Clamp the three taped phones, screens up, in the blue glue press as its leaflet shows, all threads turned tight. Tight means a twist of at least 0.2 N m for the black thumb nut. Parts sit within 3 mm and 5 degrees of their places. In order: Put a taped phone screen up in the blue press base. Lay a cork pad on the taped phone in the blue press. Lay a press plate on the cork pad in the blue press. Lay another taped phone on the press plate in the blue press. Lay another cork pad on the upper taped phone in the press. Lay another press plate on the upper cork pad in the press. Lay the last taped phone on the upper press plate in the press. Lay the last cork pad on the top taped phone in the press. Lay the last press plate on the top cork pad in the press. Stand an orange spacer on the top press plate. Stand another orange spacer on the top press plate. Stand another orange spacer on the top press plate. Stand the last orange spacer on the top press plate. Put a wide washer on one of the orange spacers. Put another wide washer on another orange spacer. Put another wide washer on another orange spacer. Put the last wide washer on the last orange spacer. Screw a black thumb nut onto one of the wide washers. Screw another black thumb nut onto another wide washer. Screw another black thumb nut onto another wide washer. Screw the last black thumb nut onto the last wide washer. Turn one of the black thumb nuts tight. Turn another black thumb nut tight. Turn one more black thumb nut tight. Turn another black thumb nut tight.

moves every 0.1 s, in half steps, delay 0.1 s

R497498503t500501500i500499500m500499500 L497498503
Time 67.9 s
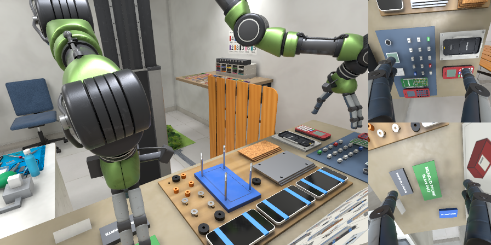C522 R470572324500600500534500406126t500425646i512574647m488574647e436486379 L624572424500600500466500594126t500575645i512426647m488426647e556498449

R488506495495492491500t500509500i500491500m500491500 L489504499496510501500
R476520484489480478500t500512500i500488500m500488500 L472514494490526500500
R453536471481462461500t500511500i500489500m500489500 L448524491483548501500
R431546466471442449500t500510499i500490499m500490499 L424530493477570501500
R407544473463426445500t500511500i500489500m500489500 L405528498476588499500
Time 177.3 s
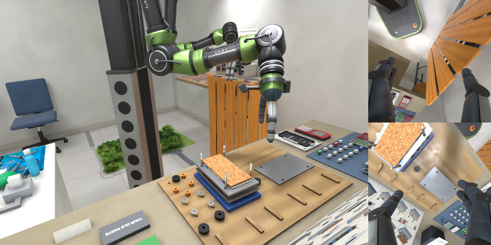C522 R556564394500600500520500598109t500437646i512563647m488563647e481517446 L567554552500600500558500581126t500575645i512426647m488426647e476516565

R566526523500452500500
R556538521499452498500
R549548519500450497500
R538558518500450497500
R530566514502452499500
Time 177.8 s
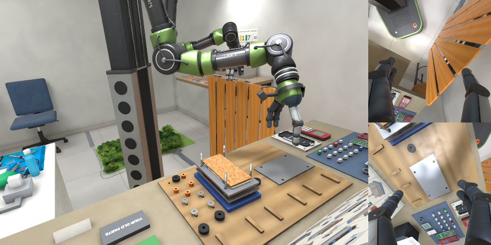C522 R569571398499600500486500599109t500437646i512563647m488563647e486516445 L567554552500600500558500581126t500575645i512426647m488426647e476516565

R520574509500454497500
R514578507500456497500
R505570503500464497500
R501556502499472498500
R498534501499484498500
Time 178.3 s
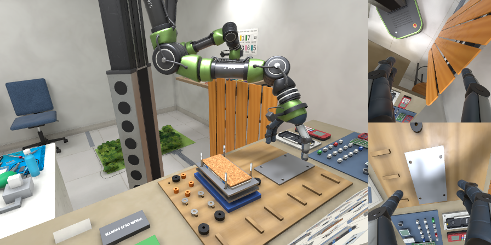C522 R574586400500600500456500590109t500437646i512563647m488563647e486516445 L567554552500600500558500581126t500575645i512426647m488426647e476516565

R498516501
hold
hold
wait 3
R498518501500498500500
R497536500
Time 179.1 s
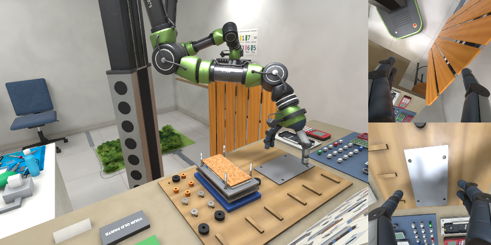C522 R574589400500600500452500588109t500437646i512563647m488563647e486516445 L567554552500600500558500581126t500575645i512426647m488426647e476516565

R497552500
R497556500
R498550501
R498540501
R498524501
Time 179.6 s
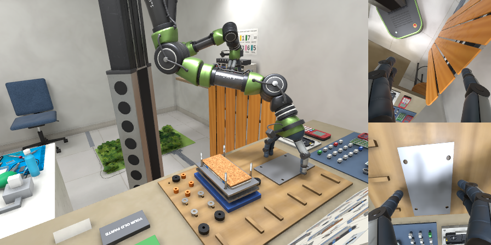C522 R574598400500600500451500587109t500437646i512563647m488563647e488515444 L567554552500600500558500581126t500575645i512426647m488426647e476516565

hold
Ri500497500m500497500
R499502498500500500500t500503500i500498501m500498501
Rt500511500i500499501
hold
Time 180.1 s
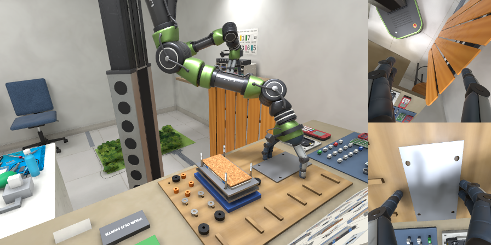C522 R573601400500600500451500587112t500436646i512566646m488566646e489515444 L567554552500600500558500581126t500575645i512426647m488426647e476516565

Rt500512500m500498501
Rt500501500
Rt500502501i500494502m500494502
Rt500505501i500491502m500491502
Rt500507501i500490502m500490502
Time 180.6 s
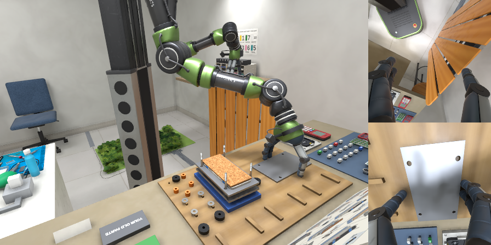C522 R574601400500600500451500587106t500444645i512568646m488568646e489515444 L567554552500600500558500581126t500575645i512426647m488426647e476516565

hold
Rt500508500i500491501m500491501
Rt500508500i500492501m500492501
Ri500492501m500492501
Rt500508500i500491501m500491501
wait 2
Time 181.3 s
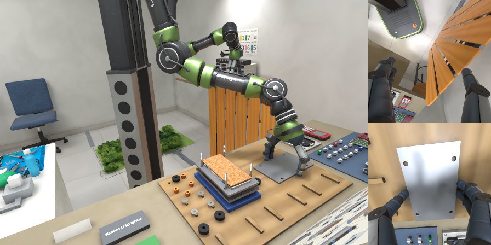C522 R574601400500600500451500587095t500449645i512561647m488561647e489515444 L567554552500600500558500581126t500575645i512426647m488426647e476516565

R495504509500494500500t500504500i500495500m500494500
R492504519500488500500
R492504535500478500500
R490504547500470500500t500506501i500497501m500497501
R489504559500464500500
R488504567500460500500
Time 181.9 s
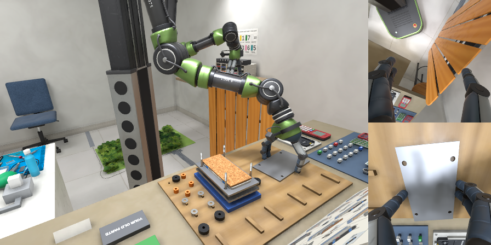C522 R573601405500600500441500581095t500447645i512559647m488559647e487516445 L567554552500600500558500581126t500575645i512426647m488426647e476516565

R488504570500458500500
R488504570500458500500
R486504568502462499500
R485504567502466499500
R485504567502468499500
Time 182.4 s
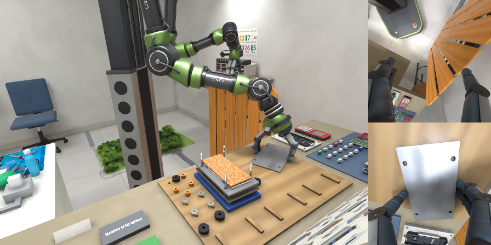C522 R572601418500600500421500561095t500448646i512560647m488560647e479517449 L567554552500600500558500581126t500575645i512426647m488426647e476516565

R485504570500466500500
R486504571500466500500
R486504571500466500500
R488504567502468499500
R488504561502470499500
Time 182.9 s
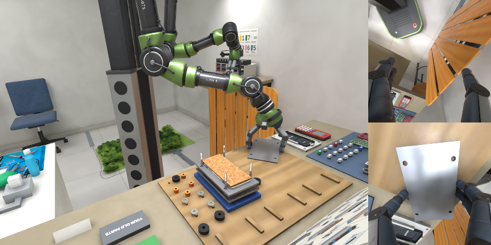C522 R570601432500600500409500542095t500448646i512560647m488560647e473517451 L567554552500600500558500581126t500575645i512426647m488426647e476516565

R491504552502474499500
R492504538500480500500t500504500i500497500
R493504524t500501500i500499500m500499500
Rt500499500i500501500m500501500
Rt500498500i500502500m500502500
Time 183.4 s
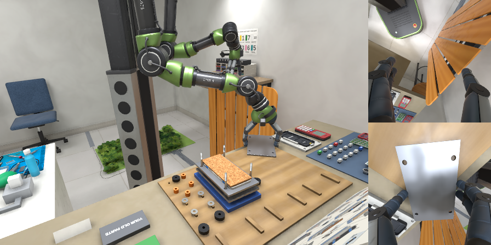C522 R569601440500600499404500528097t500447645i512560647m488560647e470518452 L567554552500600500558500581126t500575645i512426647m488426647e477516565

Rt500497500i500504500m500504500
Rt500497500i500505500m500505500
Rt500497500i500502500m500502500
Ri500498500m500498500
Rt500494500i500496500
hold
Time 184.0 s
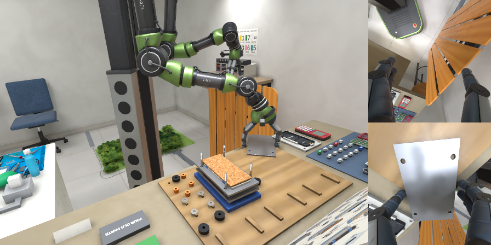C522 R568601440500600500404500527104t500442645i512564647m488563647e470518452 L567554552500600500558500581126t500575645i512426647m488426647e476516565

Ri500499500
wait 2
R496502501
R494506502502502499500t500504500i500496500m500496500
Rt500512500i500488500m500488500
Rt500512500i500488500
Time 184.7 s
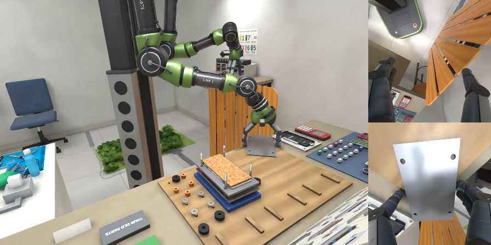C522 R568602440500600500404500528106t500438645i512561647m488561647e470518452 L567554552500600500558500581126t500575645i512426647m488426647e476516565

R497500500500500500500t500501500i500495500m500488500
Rt500505501i500497501m500497501
Rt500513501i500492501m500494501
Rt500520501i500489501m500490501
Ri500488501m500489501
Rt500519501i500486501m500486501
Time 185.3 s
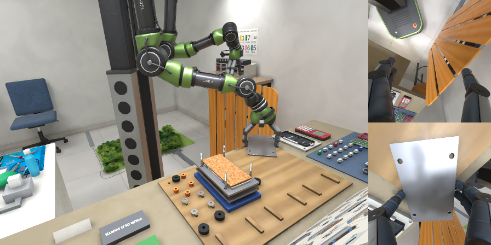C522 R568602440500600500404500528095t500443645i512555647m488555647e470518452 L567554552500600500558500581126t500575645i512426647m488426647e476516565

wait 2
R495488497500504500500
R490474490500512500500
R478460474500528500500
R467448454500546500500
R454436432500568500500
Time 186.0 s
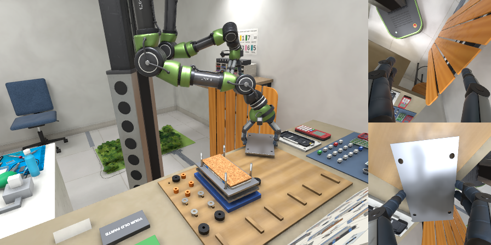C522 R566598438500600500407500536094t500444645i512555647m488555647e468518452 L567554552500600500558500581126t500575645i512426647m488426647e476516565

R443426418500584500500
R436420407498594501500
R433416403498598501500
R431416401498598501500
R430416400498600501500
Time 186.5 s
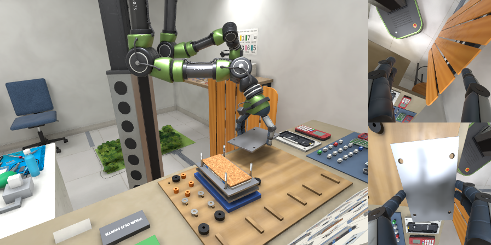C522 R555584421500600501443499582094t500444645i512556647m488556647e461517453 L567554552500600500558500581126t500575645i512426647m488426647e476516565

R430416400498600501500
R430418400498602501500
R430424400498606501500
R430434402500610503500
R435452409500612503500
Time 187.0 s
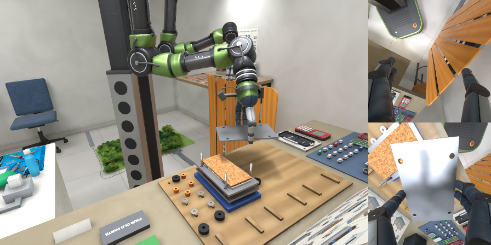C522 R541568401501600501511499599094t500444645i512556647m488556647e463517454 L567554552500600500558500581126t500575645i512426647m488426647e476516565

R441476419500614503500
R452510433500612503500
R464536450500606503500
R476552468500588503500
R486554483500566503500
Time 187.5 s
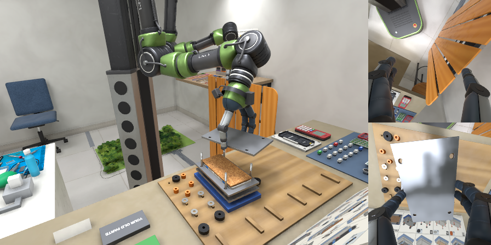C522 R530568386501600501578499563094t500444645i512556647m488556647e473517449 L567554552500600500558500581126t500575645i512426647m488426647e476516565

R492538494500538503500
R496518498498518501500
hold
hold
R500498503500500500500
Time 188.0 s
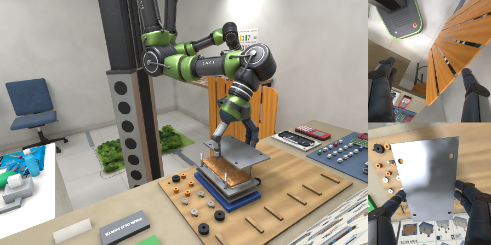C522 R529574384500600500590500544094t500444645i512556647m488556647e477517445 L567554552500600500558500581126t500575645i512426647m488426647e476516565

R498498501
hold
hold
R483496496
R469496487
R458498483
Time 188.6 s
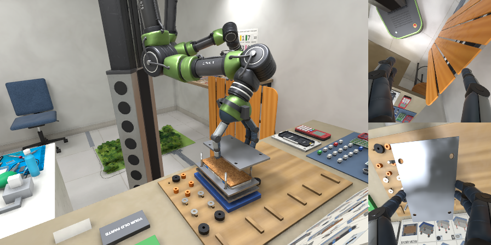C522 R528574384500600500590500544094t500444645i512556647m488556647e477517445 L567554552500600500558500581126t500575645i512426647m488426647e476516565

R456500482
R469508487
R482514494
R494518499
R498518501
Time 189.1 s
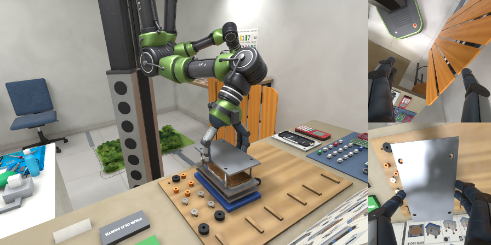C522 R522576381500600500590500544094t500444645i512556647m488556647e474517447 L567554552500600500558500581126t500575645i512426647m488426647e476516565

hold
hold
hold
hold
R498516501
R498536501
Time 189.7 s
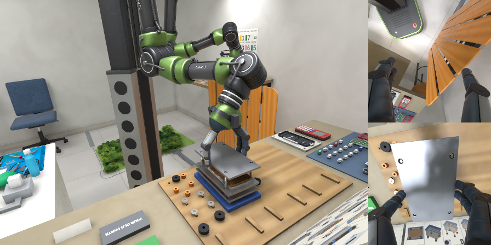C522 R522578381500600500590500544094t500444645i512556647m488556647e474517447 L567554552500600500558500581126t500575645i512426647m488426647e476516565

R498546501
R498542501t500514501i500489501m500490501
R498524501t500505500i500496500m500496500
Rt500499500i500501500m500501500
Rt500498500i500502500m500502500
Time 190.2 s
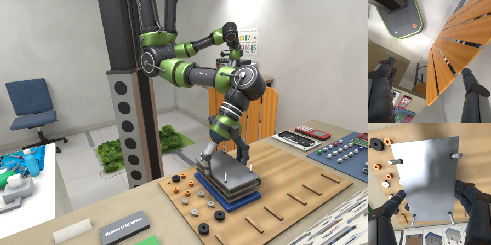C522 R522586381500600500590500544096t500443645i512556647m488556647e475517446 L567554552500600500558500581126t500575645i512426647m488426647e476516565

R497500503t500497500i500503500m500503500
Rt500496500i500504500m500504500
Rt500494500i500505500m500505500
hold
hold
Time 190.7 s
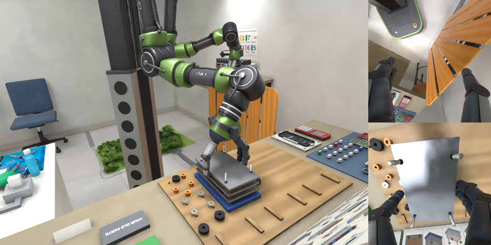C522 R522586381500600500590500544107t500437645i512562647m488562647e475517446 L567554552500600500558500581126t500575645i512426647m488426647e476516565

R498498501
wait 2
R498474501500492500500
R498448501500484500500t500505501i500496500m500497500
R501416504500470500500t500513501i500488500m500489500
R505398509500462500500t500513500m500489500
R510394518500454500500t500511500i500489500m500489500
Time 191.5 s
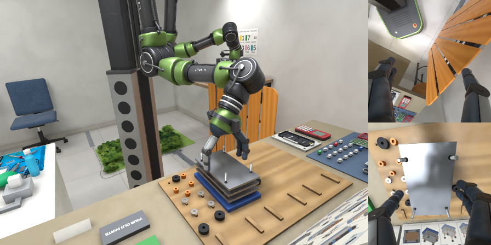C522 R522580381500600500587500550102t500440646i512559647m488559647e473517448 L567554552500600500558500581126t500575645i512426647m488426647e476516565

R514400527500452500500t500511500i500488500m500489500
R522414539500452500500t500512500i500488500m500489500
R528430547500452500500t500511500i500488500m500489500
R537446558500450500500t500511500i500488500m500488500
R541462565500450500500t500512500i500488500m500488500
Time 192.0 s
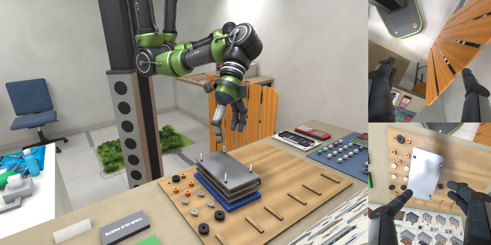C522 R526560387500600500566500575066t500459646i512541647m488542647e469518451 L567554552500600500558500581126t500575645i512426647m488426647e476516565

R548476574502450499500t500512500i500488500m500488500
R552484579502452499500t500513500i500488500m500488500
R553490583502452499500t500512500i500488500m500487500
R553492583502450499500t500506500i500494500m500493500
R554494585502450499500t500505500i500495500m500494500
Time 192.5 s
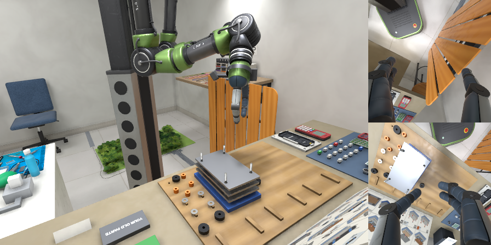C522 R536555401500600500536500593031t500476646i512523647m488525647e466518453 L567554552500600500558500581126t500575645i512426647m488426647e477516565

R554494585502450499500t500503499i500498499m500498499
R554494585502452499500t500508497i500494498m500494498
R553494583502452499500t500501500i500498500m500498500
R553498580502450499500
R551502577502450499500t500497501i500501501
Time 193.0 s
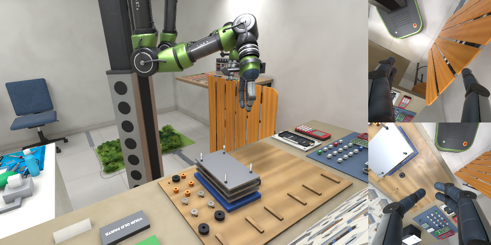C522 R548554418500600500502500600016t500484644i512517646m488518646e466518452 L567554552500600500558500581126t500575645i512426647m488426647e477516565

R546510571502450499500
R541518565502452499500
R535530554502452499500
R527540545502456499500
R516544528500462500500
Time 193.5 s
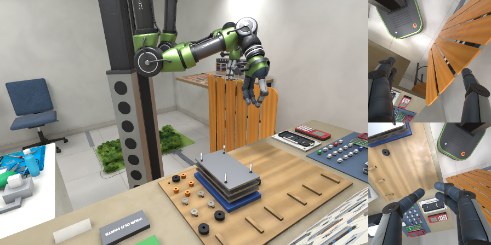C522 R558556432500600500467500594020t500481645i512518647m488518647e467518452 L567554552500600500558500581126t500575645i512426647m488426647e476516565

R508540516500472497500
R502528506500482497500
hold
hold
R497500500500500500500
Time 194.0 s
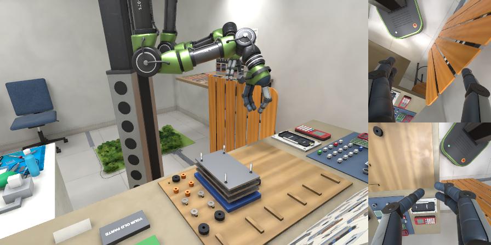C522 R560564436500600500450500586020t500481645i512518647m488518647e465518452 L567554552500600500558500581126t500575645i512426647m488426647e476516565

hold
hold
B500499496
R498498501 B499498483
B498495465
B498493448
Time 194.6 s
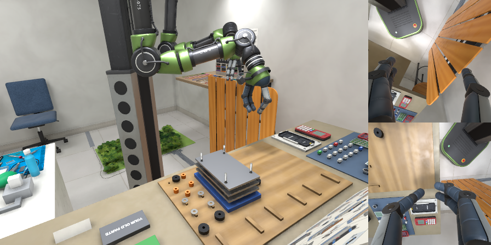C522 R559564434500600500451500587020t500481645i512518647m488518647e464518451 L568554550500600500560500580126t500575645i512426647m488426647e477516565

B497491437
B497491433
B497491435
B498493443
B498494456
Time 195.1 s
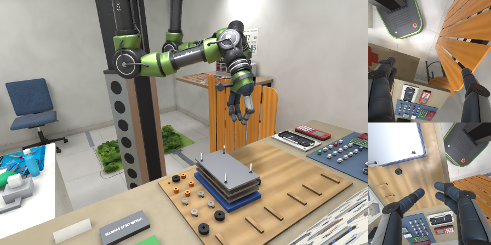C522 R538564412500600500470500595020t500481645i512518647m488518647e449518449 L571554523500600500575500566126t500575645i512426647m488426647e486516557

B499497475
B499497487
B500493482
B500485466
B500478449
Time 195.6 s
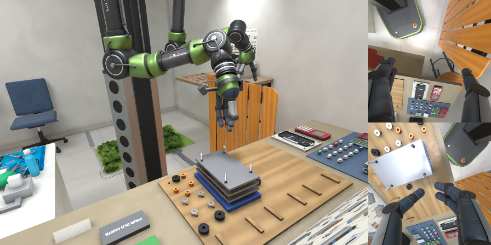C522 R527564403500600500480500598020t500481645i512518647m488518647e442518448 L571555511500600500581500558126t500575645i512426647m488426647e489516552

B499473438
B500471432
B500471434
B500475443
B499482457
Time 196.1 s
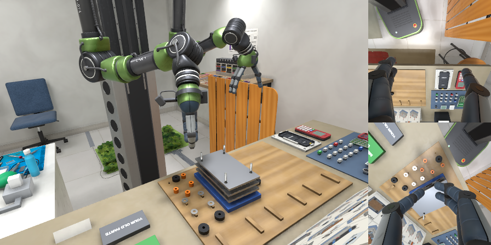C522 R496564379500600500501500600020t500481645i512518647m488518647e423518442 L562554475500600500592500540126t500575645i512426647m488426647e491516533

B499490475
hold
hold
hold
hold
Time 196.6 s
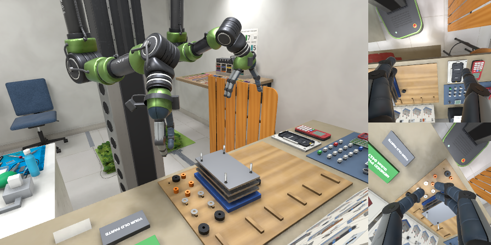C522 R483564373500600500509500600020t500481645i512518647m488518647e415518441 L556554463500600500595500532126t500575645i512426647m488426647e490516526

hold
hold
hold
hold
hold
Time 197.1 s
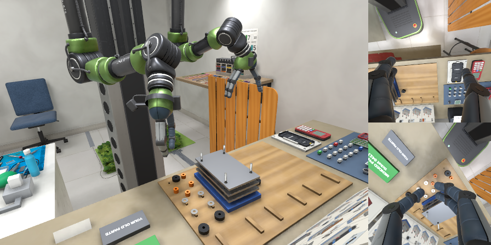C522 R483564373500600500509500600020t500481645i512518647m488518647e415518441 L556554463500600500595500532126t500575645i512426647m488426647e490516526

hold
hold
hold
hold
R501516507 L510494512500502500500
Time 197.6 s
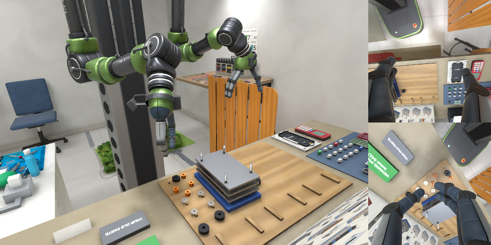C522 R483564373500600500509500600020t500481645i512518647m488518647e415518441 L556554463500600500595500532126t500575645i512426647m488426647e490516526

R505536512 L524492526500504500500
R510564518500502500500 L543488542500508500500
R512582521 L554486549500510500500
R513592523 L552486548502510499500
R511592520500502500500 L540488539
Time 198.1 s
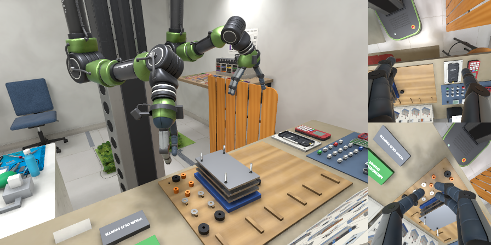C522 R484572375500600500510500599020t500481645i512518647m488518647e415518441 L562553468500600500596501529126t500575645i512426647m488426647e488516525

R507578515 L523492525502504499500
R502558509
R498534504
L498498501
hold
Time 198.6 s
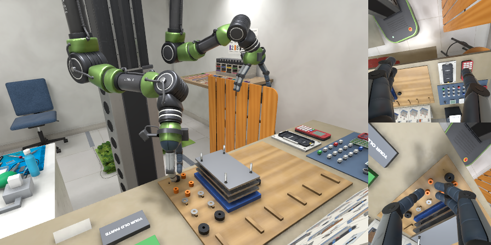C522 R486587377500600500511500599020t500481645i512518647m488518647e416518440 L568551473500600500597500526126t500575645i512426647m488426647e487516523

hold
hold
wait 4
L496498501
hold
hold
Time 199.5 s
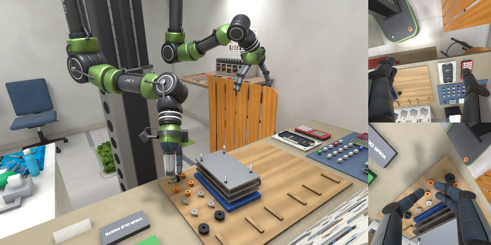C522 R486588377500600500511500599020t500481645i512518647m488518647e416518440 L568551473500600500597500526126t500575645i512426647m488426647e487516523

hold
R498518501
R500536503
R498552504
R498556501
R498550501
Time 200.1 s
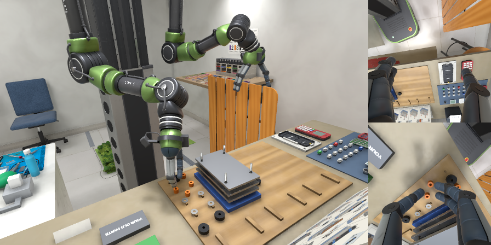C522 R486592378500600500511500599020t500481645i512518647m488518647e417518439 L567551473500600500597500526126t500575645i512426647m488426647e487516523

R498540501
R498526501499500498500
hold
hold
Rt500504500i500496500m500495500
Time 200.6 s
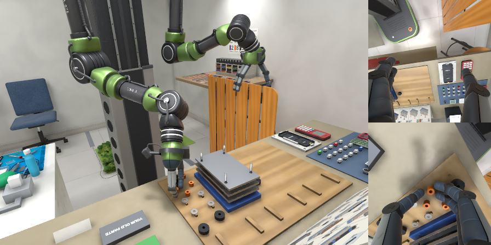C522 R486600378500600500511500599020t500481645i512518647m488518647e418518438 L567551473500600500597500526126t500575645i512426647m488426647e487516523

Ri500495500
Rt500504500i500495500m500495500
Rt500504500i500495500m500495500
Rt500504500i500496500m500495500
Rt500502499i500498499m500498499
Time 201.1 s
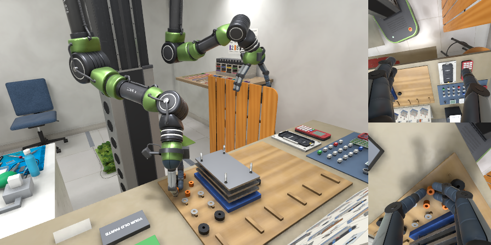C522 R486600378500600500511500599010t500486645i512513647m488513647e418518439 L567551473500600500597500526126t500575645i512426647m488426647e487516523

Rt500505498i500496498m500496498
Rm500496498
Ri500497499
hold
hold
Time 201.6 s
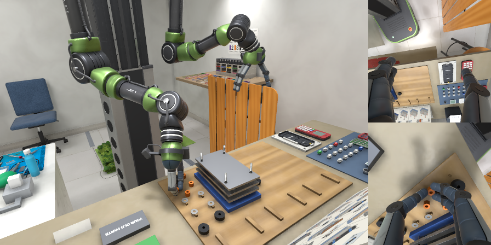C522 R486600378500600500511500599005t500489644i512510646m488511646e418518439 L567551473500600500597500526126t500575645i512426647m488426647e487516523

R498474501500504500500
R501448504500510500500
R512412508502518499500
R526392515502526499500
R550386526504532499500
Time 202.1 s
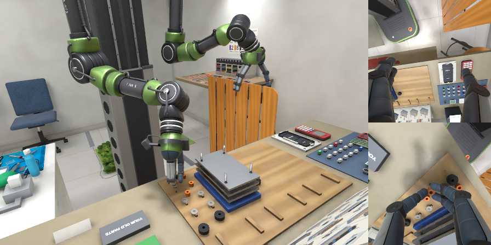C522 R487592378501600500517500599005t500489644i512510646m488511646e417518439 L567551473500600500597500526126t500575645i512426647m488426647e487516523

R570392538504536499500
R588410547504540499500
R593430550504540499500
R580460543503536500500
R555484532503528500500
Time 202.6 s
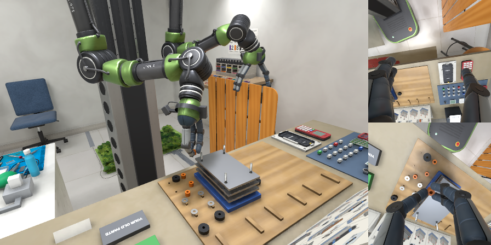C522 R502573386502600502542497591005t500489644i512510646m488511646e427517435 L567551473500600500597500526126t500575645i512426647m488426647e487516523

R528498518
R509500508503508500500
hold
hold
R498500501
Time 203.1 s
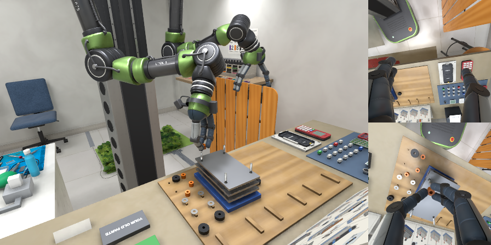C522 R507572389502600503551496586005t500489644i512510646m488511646e434516433 L567551473500600500597500526126t500575645i512426647m488426647e487516524

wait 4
R497500500
hold
hold
R493502504
R489502506497500500500
R487504506
